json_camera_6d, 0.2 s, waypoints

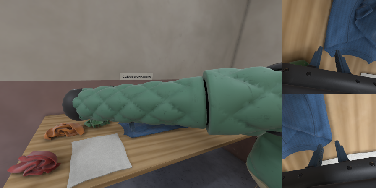R -60 224 833, 9 93 35, 40 29 -87, 32. L -168 162 1027, 26 88 40, 40 28 -87, 34. Base. Camera 531, 7 -96 -28
{"right": {"position": [-0.060, 0.224, 0.833], "rotation": [0.911, -0.219, 0.349, 0.402, 0.286, -0.870], "gripper": 0.032}, "left": {"position": [-0.168, 0.162, 1.027], "rotation": [0.877, -0.389, 0.282, 0.405, 0.282, -0.870], "gripper": 0.034}, "base": [0.000, 0.000, 0.000]}

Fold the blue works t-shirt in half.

{"right": {"position": [-0.056, 0.254, 0.845], "rotation": [0.911, -0.219, 0.349, 0.402, 0.286, -0.870], "gripper": 0.036}, "left": {"position": [-0.163, 0.189, 1.039], "rotation": [0.877, -0.389, 0.282, 0.404, 0.282, -0.870], "gripper": 0.034}, "base": [0.000, 0.000, 0.000]}
